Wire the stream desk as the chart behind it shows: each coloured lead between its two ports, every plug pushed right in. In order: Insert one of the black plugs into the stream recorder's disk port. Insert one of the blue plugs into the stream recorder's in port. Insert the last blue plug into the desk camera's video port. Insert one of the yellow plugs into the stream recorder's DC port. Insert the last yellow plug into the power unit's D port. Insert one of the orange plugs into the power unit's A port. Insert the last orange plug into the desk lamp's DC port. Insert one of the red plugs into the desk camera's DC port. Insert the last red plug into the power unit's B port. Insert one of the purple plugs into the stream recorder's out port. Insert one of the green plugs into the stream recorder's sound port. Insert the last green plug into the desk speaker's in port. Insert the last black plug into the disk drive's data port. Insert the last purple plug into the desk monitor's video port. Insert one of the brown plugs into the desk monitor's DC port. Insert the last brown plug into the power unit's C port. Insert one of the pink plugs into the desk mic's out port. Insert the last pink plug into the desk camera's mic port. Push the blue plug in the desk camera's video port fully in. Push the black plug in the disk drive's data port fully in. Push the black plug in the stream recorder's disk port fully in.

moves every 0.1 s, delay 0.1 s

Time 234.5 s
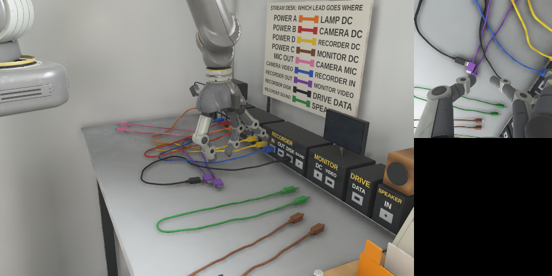C520 R508582451503600502585497553029t500473676i530624657m500525678r470625657e460427434

R498506483499512501500
R499505493
hold
R500499500500500500500
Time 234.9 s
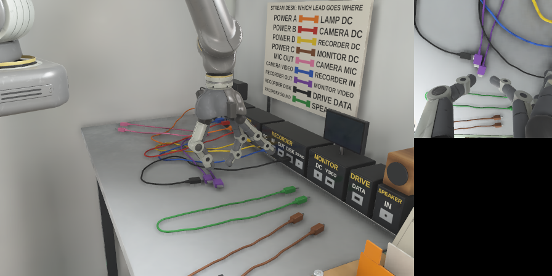C520 R507584447502600501590498543029t500473676i530624657m500525678r470625657e461428433

hold
R500501500
R500506499500501500500
R500511498500504500500
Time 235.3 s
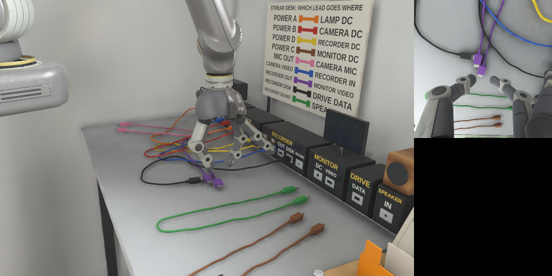C520 R507585446502600501591498542029t500473676i530624657m500525678r470625657e462428433

R501517497500505500500
R501520496500505500500
R501519498500504500500
R500516500
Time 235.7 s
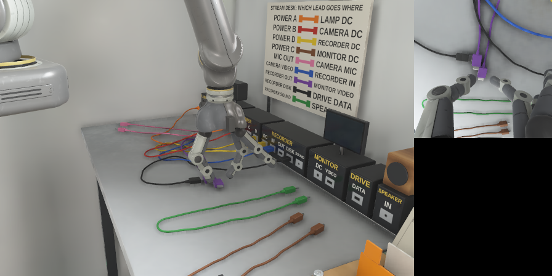C520 R508593445501600501594498535029t500473676i530624657m500525678r470625657e467434434

R499510502
R498505505
R497503508
R496503510
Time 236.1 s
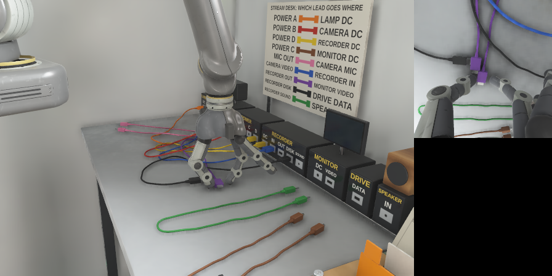C520 R507596447501600501594499535028t500474675i530624657m500525678r470625657e469436436

R496503508
R497503506t500498501
Rt500498502
Rt500501501m500496500
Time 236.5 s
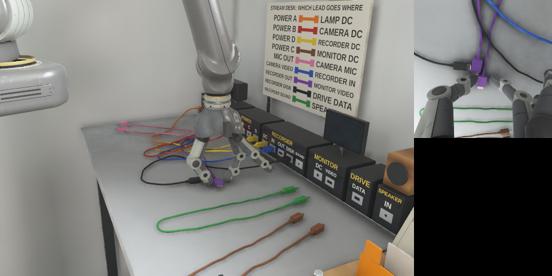C520 R506596449501600500594499535027t500474675i530624657m500525678r470625657e469435438

Rt500503501m500495500
Rt500503501
Rt500504501m500495500
Rt500504500m500495500
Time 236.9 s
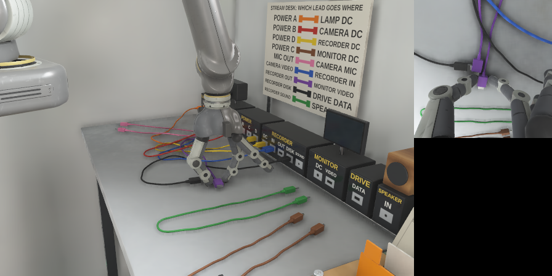C520 R506596449501600500594499535021t500476676i530624657m500521678r470625657e469435438

Rt500505500m500495500
Rt500501500m500499500
Rt500505498i500498502m500492497r500499501
Rt500510496i500494505m500484493r500495504
Rt500514495i500493506m500480491r500491508
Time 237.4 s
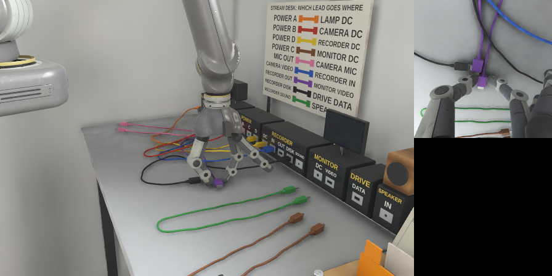C520 R506596449501600500594499535017t500477676i530624658m500518678r470624658e469435438

Ri500492506
Ri500492506r500492506
Ri500492506r500492506
Ri500492505r500492506
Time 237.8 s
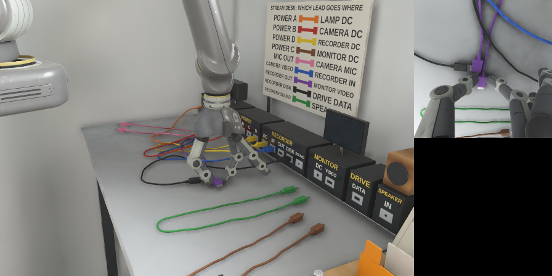C520 R506596449501600500594499535015t500478675i530614665m500516677r470614666e469435438

R500501501i500492505r500492505
R501499501i500492505r500496503
R501494499i500492505m500482493
R501489497i500492505r500498501
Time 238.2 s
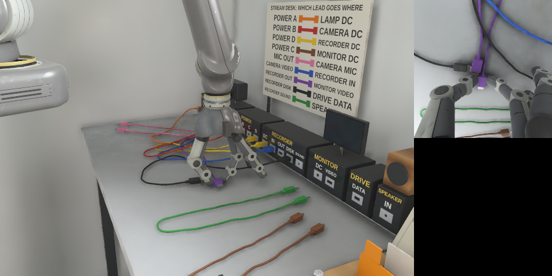C520 R506596449501600501594499535015t500478675i530606670m500516677r470606671e468435438

R502485493i500492504r500501500
R505485489500499500500
R509488484500497500500
R512492481500495500500i500497501
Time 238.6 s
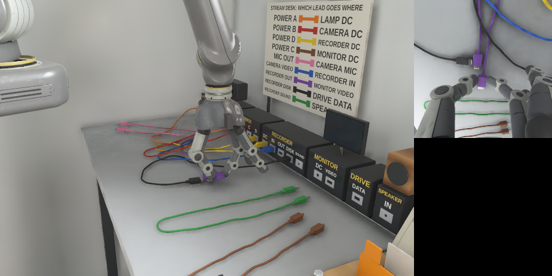C520 R507590446502600501593498536015t500478675i530597675m500517677r470604673e465431435

R513496478500494501500
R513498477500493501500
R513499477500493500500
R513499477500493499500
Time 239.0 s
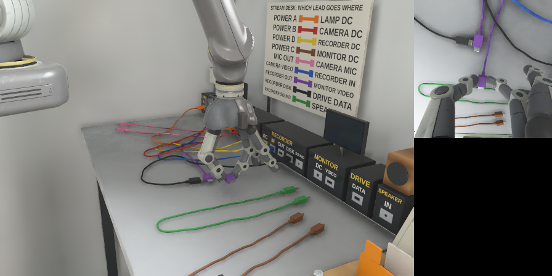C520 R513587437501600501590499544015t500478675i530594676m500517677r470607671e465432427

R513498477500493500500
R513498477500493500500
R510500482500495500500
R507500489500497500500
